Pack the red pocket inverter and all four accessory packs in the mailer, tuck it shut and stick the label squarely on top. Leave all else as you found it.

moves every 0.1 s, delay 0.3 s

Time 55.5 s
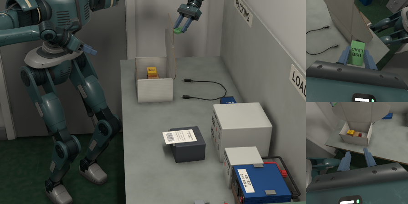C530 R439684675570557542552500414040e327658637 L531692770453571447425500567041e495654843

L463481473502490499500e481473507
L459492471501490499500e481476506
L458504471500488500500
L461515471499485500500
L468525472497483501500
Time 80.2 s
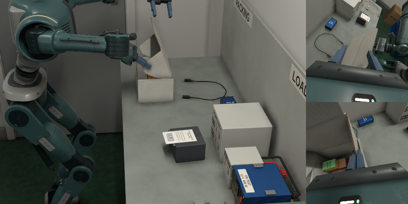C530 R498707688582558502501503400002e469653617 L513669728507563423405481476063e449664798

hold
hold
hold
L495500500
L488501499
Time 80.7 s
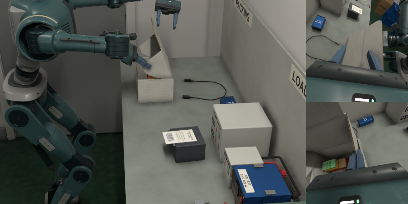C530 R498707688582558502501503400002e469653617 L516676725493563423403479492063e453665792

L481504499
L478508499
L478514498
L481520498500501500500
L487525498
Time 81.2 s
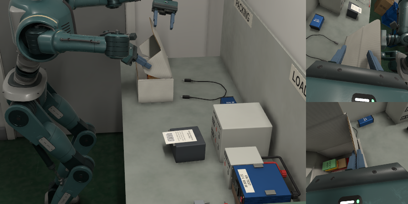C530 R498707688582557503501503400003e469653617 L510677725494563423403479491063e449668797

L492528499
L497530500
L501530500
L503525500
L502520500
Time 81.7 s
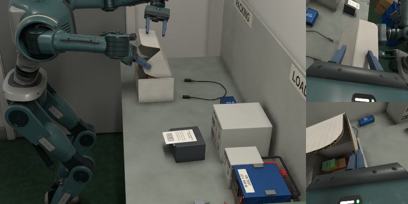C530 R498708688582558503502503400002e469653617 L503687724493562422403479491064e444675802

L501513500
hold
hold
R500499500500500499518
hold
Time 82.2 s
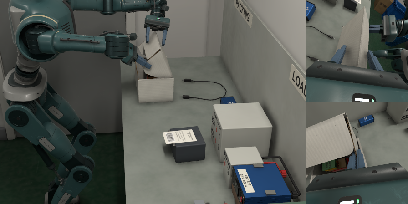C530 R498707688581558503502503400002e469653616 L503696724493562422403479492064e443678801

L502503501
hold
R499501500500500500503
hold
R498497500499500502500
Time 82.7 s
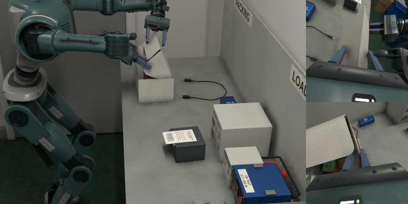C530 R498707688582557503502503400021e469653616 L504696724493563422403479492064e443678801

R495491500499498507500
R492483500499496511500
R488476499499495515500
R487471487498494515500 L499505500501500497500
R489472467496494512500e475478456 L495510499502500493500
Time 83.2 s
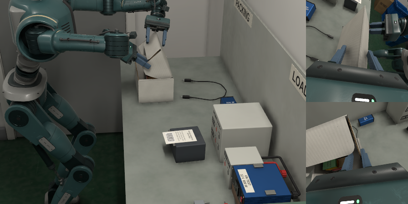C530 R497705688578563504503502400024e468650614 L504696724493562422403479492064e443678801

R493479450495493508500e465485446 L491513499502500489500e487504515
R499484445494493506500 L489513499502500485500e482504518
R505487445492493504504 L487514499502500483500
R511491445491492502500 L487516500502500482500
R516496445491491499500 L488517500502500482500
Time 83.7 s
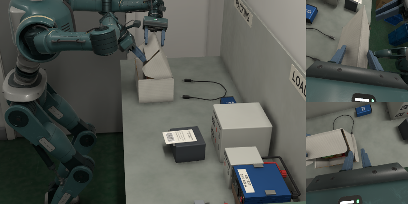C530 R491693675562578507514497401024e458642597 L502698724498563422401487492064e441679804

R519500446490490496500 L489517500502500482500
R520505448489488493500 L490518500502500483500
R519508451488487492500 L491519500502500483500
R516510454488487491500 L492519500502500484500
R512511459488487490500 L492519500502500487500
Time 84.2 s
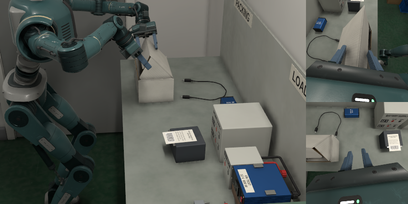C530 R499689643562579504531480407028e431649572 L494706723522562424403524491064e427683814

R508512462489486490500 L491517500501500496510
R505511465489486491500 L490513500500500508500
R503510468489486491500 L491510501500500516510
R501511470489486491500 L493510501500500519500
R498510472490486491500 L495510500499500519500
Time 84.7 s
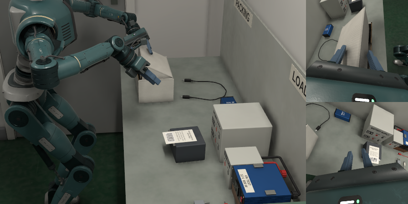C530 R505695620573568505546456423028e410657564 L489714722533558425410542492072e420686817

R496509474490486491500e467510500 L496510500499500519500
R495509475490486491500 L498511500499500517500
R495508476489486491500 L499511500500500514500
R493508477489486491500 L500509500500500510500
R492507480489486490500
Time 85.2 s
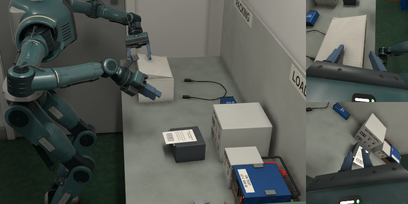C530 R505700605582556513554434447028e393662562 L486718722514563424401511491077e424687814

R493506482490488490500 L500499500
R494505486492492492500 L500492501
R496504491493493493500 L501486501
R496504492493494493500 L501485501500500500460
R497505490493496494500e507477501 L504486505500497500460
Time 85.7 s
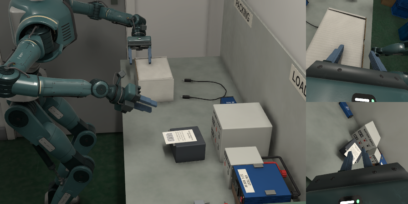C530 R501704594586545523550417474028e383659563 L486720722507564424400500491077e426687813

R497505493494497494500e508476500 L507487510500494500460
R497506498495497495500e507487500 L509488514500493500460
R497505495495498494500 L510488514500493500460
R497508495494498493500 L509488514500493500460
R498514495492500490500 L510488514500492500461
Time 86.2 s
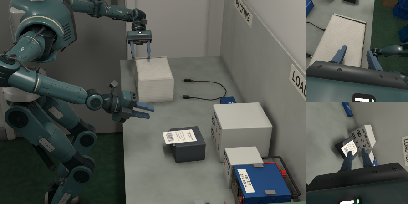C530 R500706590589538525541410488028e386649563 L488712726511564424401500486052e425684815

R499518494491503488500 L510490513500492500500
R499518494492505489500 L506494508
R499514496494505493500 L502498502
R499508499497503497500
R500503500
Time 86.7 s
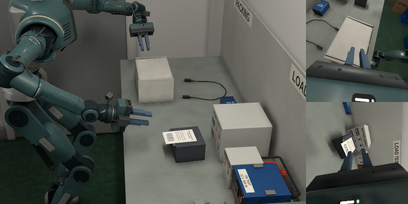C530 R499712587594526521527404499028e388652563 L493707732520565426404500473012e423681818

hold
hold
hold
hold
hold
L500501499
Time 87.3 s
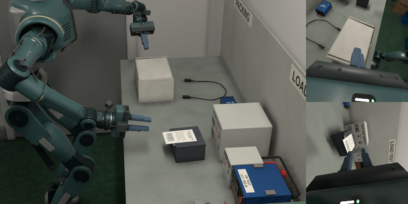C530 R498716586596521516521402503028e391654562 L493706733521565427404500473000e423681818

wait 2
R501501500500500499496
R504509500500500496500
R508520500501499492500
R514531500502499489500
R518536501502499487495
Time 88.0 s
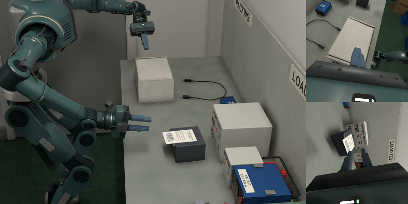C530 R499716586597520516520402503024e392654562 L493707733521565426404500473000e423681818

R521527503502500490500
R524514504501500494497
R523504503
R519501503
R511500501
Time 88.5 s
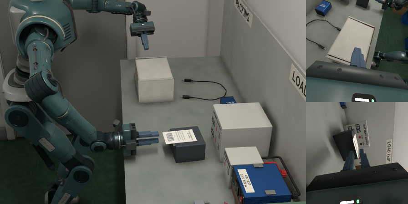C530 R508730587598501517501400500016e412666564 L493707732521565427404500472000e423681818

R504500501
hold
R500500500500500500495
hold
R500500500500500500497
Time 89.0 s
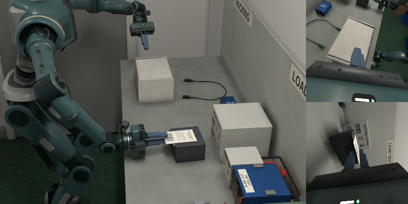C530 R515731588598500517500400500016e418670567 L493707733521565427404500473000e423681818

hold
R500500500500500500497
hold
hold
hold
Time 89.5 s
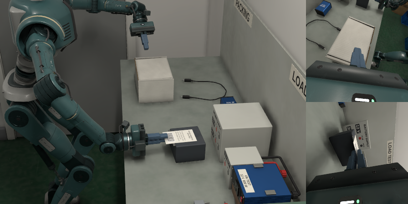C530 R515731588598500517500400500000e418670567 L493707733521565426404500473000e423681818

R498490499 L502500502500497500500
R497479499 L505500504500493500500
R496471501500499500500 L507500507500489500500
R497470506500496500500 L509501510500487500500
R497474520500490500500 L510501511500486500500
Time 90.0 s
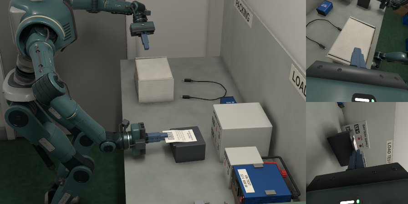C530 R514727588598500517500400500000e415668565 L494707733524565428405500468000e422680818

R496480535500485500500 L509501510500486499500
R496485547500482500500 L508501508500488499500
R496489552500481500500 L505501505500492500500
R496491555501481500500 L503501503
R495493555500481501500 L501500501500499500500
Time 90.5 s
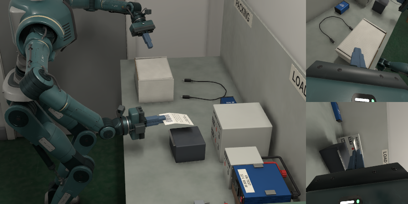C530 R512715598594500533500400500000e409663563 L498707738540564435415500448000e419679820

R495493555500481501500
R496492553500481500500e519501504
R496492553500481500500
R496492552500481500500
R495494550500481501500
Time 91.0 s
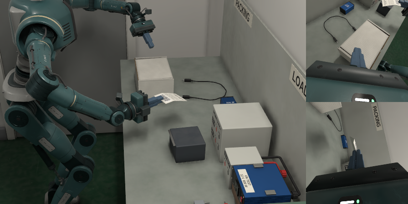C530 R509710630575501566501400500000e415665565 L500707739543564437418500443000e418679821

R495494550500481500500
R494495550499481500500
R494496549499481500500
R495497549499481501500
R495498550499482501500e538495525
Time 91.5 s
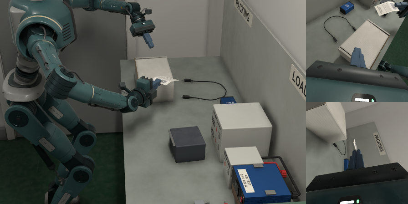C530 R507706658548502588501400501000e430666571 L500707739543564437418500443000e419679821

R494500551498482500500e540493530
R494501551498482500500e539495534 Le500497501
R494502550498482501500
R494501547498482500500
R496502537498486500500
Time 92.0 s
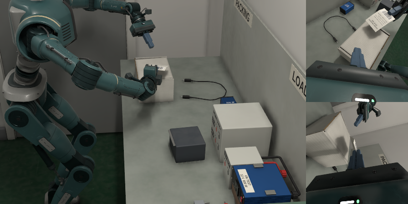C530 R504706682518504598500400504000e446664582 L499707739543564437418500443000e419679821

R498501526499490500500
R499500512
R499500504500499500500
R500500500
hold
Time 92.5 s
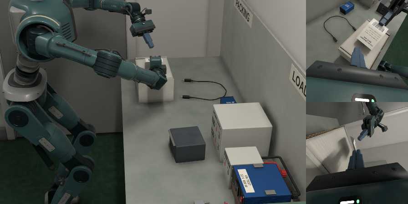C530 R502706702492507599500400507000e462663601 L500707739543564437418500443000e419678821

R500501499500499500500 L500501498
R501509498500497500500 L501505489500499500500
R502518498500496500500 L502509477
R502521499500497500500 L504514464500498500500
R501517499500498500500 L504517457
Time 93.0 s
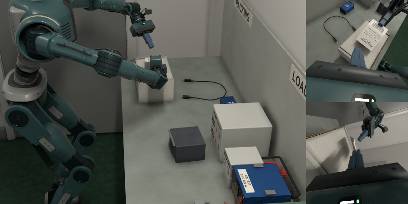C530 R502708702490507599499400507000e463664602 L500708737544564437418500443000e420679820

R500510499 L503519465500498500500
L502519479
L500517491
R500500501500500500513 L500515497
L500509500
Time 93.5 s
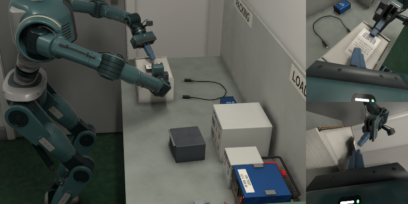C530 R503715702487507599499400507000e464668605 L502717720545565438420500441000e429686811

hold
hold
hold
hold
R501499489
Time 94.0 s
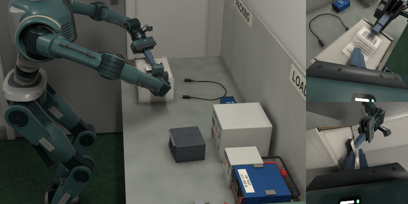C530 R502715702487507599499400506013e464669606 L501720719546564438420500441000e429688810

R503498476
R504495467
R505490463
R505480459
R505472456500500500540 L500502500
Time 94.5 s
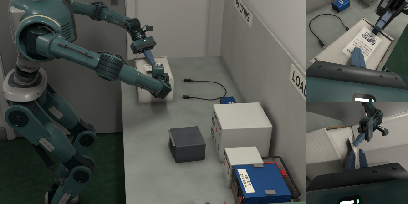C530 R503714693487507599499400507013e462667601 L501720719546564438420500441000e429688810

R506470453500500500540 L500496498
R506474454500500500540 L501490493
R505481462500500500535 L503490481
R503487472 L503499472
R502494485 L502508479
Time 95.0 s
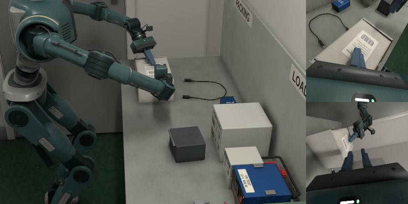C530 R506701670488507599499400507034e454659589 L502718718545564438420500441000e430688810

L501513492
R500500500 L500509500
hold
hold
hold
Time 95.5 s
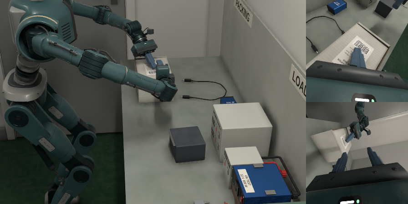C530 R507697662487507599499400507060e452657587 L503720710546564438420500441000e434691804

R500500501
hold
hold
hold
hold
L500503500
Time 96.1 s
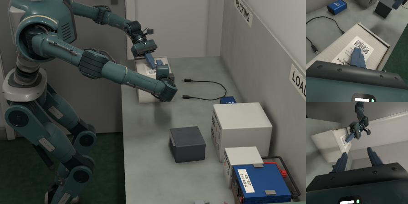C530 R507697662487507599499400507060e452657587 L503720710546564438420500441000e434691804

L500497498
L501490494e507494497
L502490481e513497489
L503498472
L502508478
L501512492
L500509499
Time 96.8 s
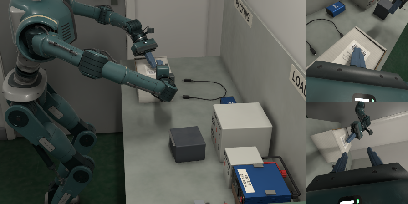C530 R507697662487507599499400507060e452657586 L503718703545564438419500441000e439691799

hold
hold
L499504501
hold
hold
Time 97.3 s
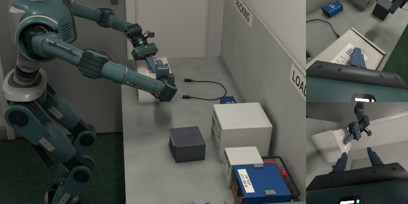C530 R507697662487507599499400507060e452657586 L504720700546564438420500441000e440692797

hold
L500492503
L499480507501500500540
L495471521500500500540
L490472537500500500540
L487475547500500500540
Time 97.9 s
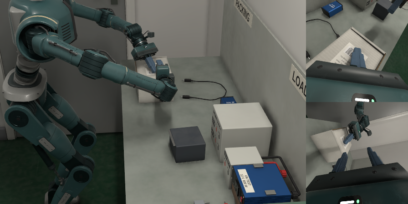C530 R507697662487507599499400507060e452657587 L504718701545564438420500441000e440691798

L486477549500500500540
L486478549500500500532
L487479547
L490483538e471480523
L493488527
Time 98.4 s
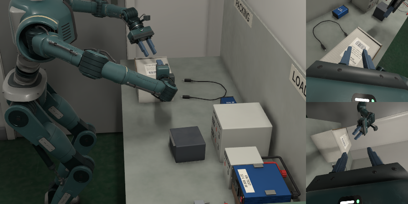C530 R507697662487507599499400507060e452657587 L497704722546564439420500440041e426681816

L497495514
L499499505
hold
hold
hold
